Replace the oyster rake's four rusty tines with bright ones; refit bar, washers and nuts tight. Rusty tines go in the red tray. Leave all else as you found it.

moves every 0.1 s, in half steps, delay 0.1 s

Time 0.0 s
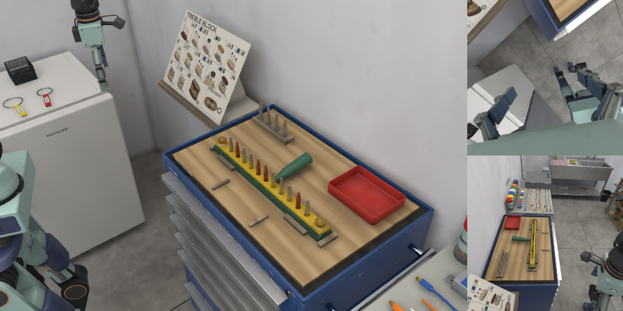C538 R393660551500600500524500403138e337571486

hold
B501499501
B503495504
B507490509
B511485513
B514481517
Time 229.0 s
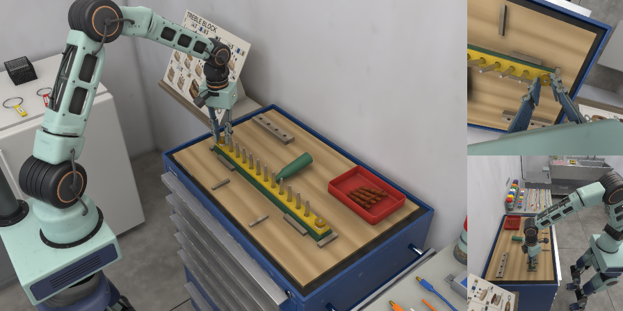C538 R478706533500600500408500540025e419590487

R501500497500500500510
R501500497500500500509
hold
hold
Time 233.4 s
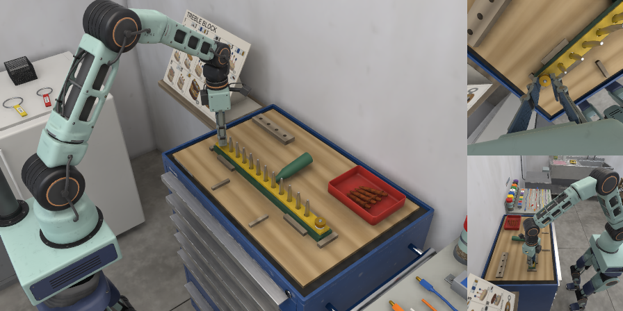C538 R478706533500600500490500400026e429589477

R502500499500620500500
R502500499500622500500
R502500499500620500500
R502500499498622501500
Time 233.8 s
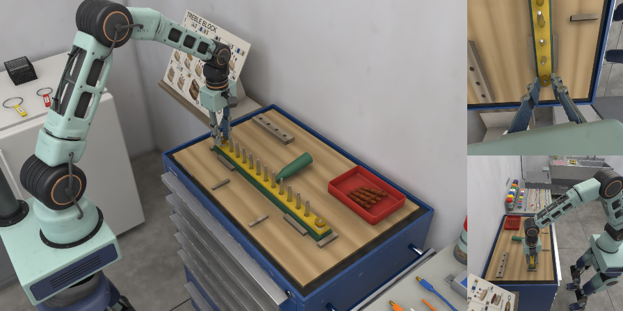C538 R478706533500600501417500445026e424589482

R502500499498622501500
R502500499498622501500
R502500499498614501500e484504517
R502500499500572500500
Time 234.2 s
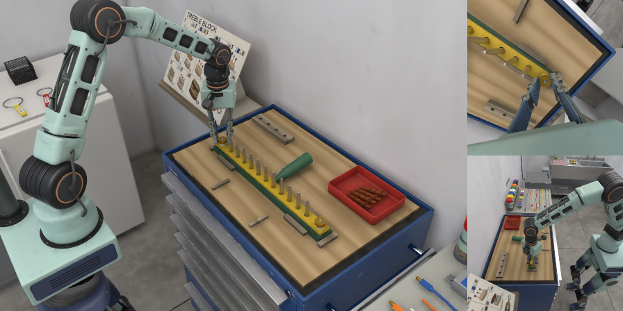C538 R478706533500600500402500519027e421590486

R502500499499526498500
hold
hold
R502500499500544500500
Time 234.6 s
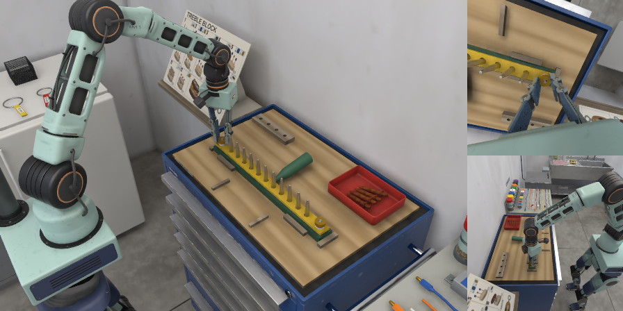C538 R478706533500600500408500540025e420590487

R502500499500582500500e476508528
R502500499500564500500
hold
R500500500498508501500
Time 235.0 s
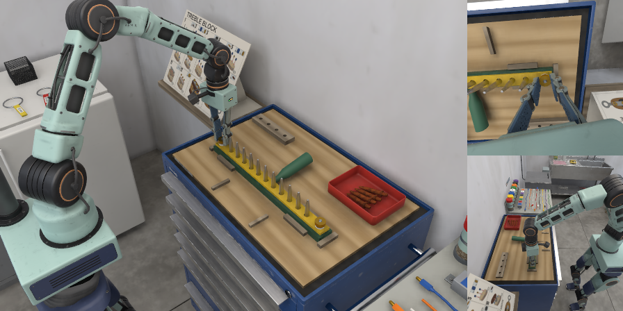C538 R478706533500600500429500570025e417591490

hold
hold
R499500498499504498510
R499500498500504500508
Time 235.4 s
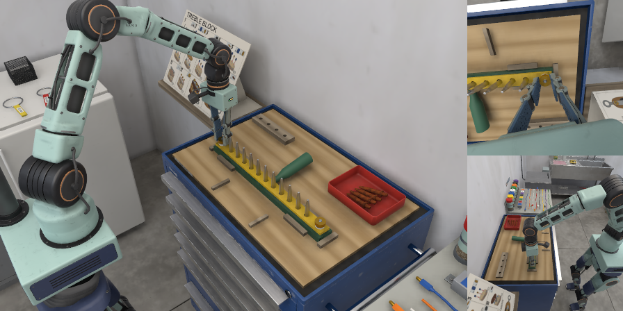C538 R479706533500600500429500571025e417591491

R500500500500504500500
hold
R500498500
R500486500500494500500
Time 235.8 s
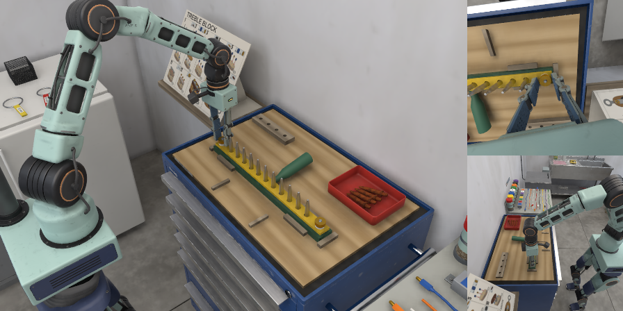C538 R479706533500600500431500572033e416591490

R501468497500486500500
R505440493500474500500
R512422480500462500500
R529434456500454500500
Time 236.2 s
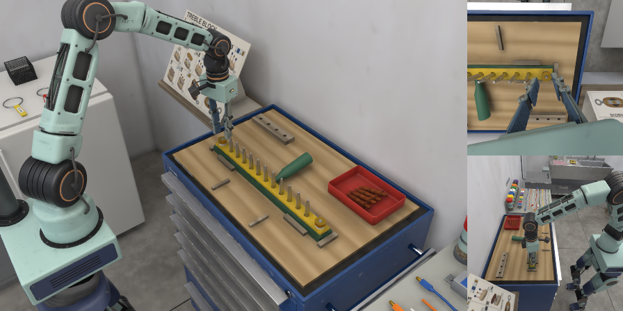C538 R479697532500600500421500561033e415588487

R546462432500452500500
R561484413500452500500
R568494400500452500500
R571500397500452500500
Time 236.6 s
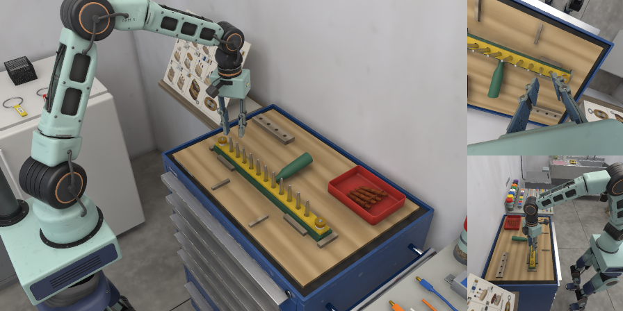C538 R492689514500600500403500525033e420584476

R571500397500450500500
R571500397498450501500
R571500397499450498500
R573500396499450498500
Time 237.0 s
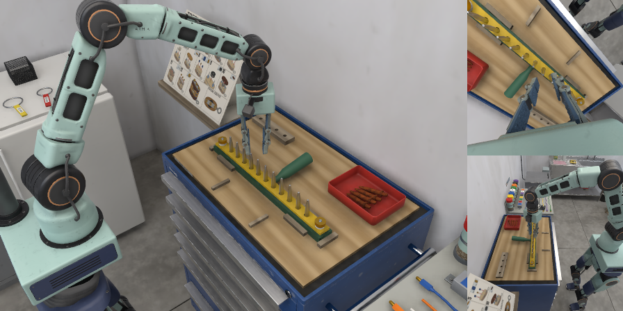C538 R505689494499600500400499493033e427584470

R572500394499450498500
R571500397500450500500
R571500397500450500500
R571500397499450498500
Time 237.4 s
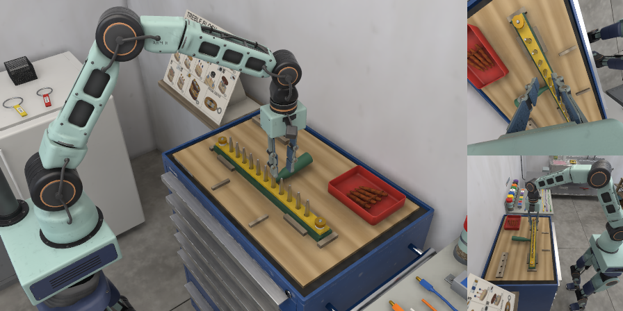C538 R523689469499600500412500453033e441589460

R569500397499450498500
R564506405499452498500
R557518417501454497500
R540538442500456500500
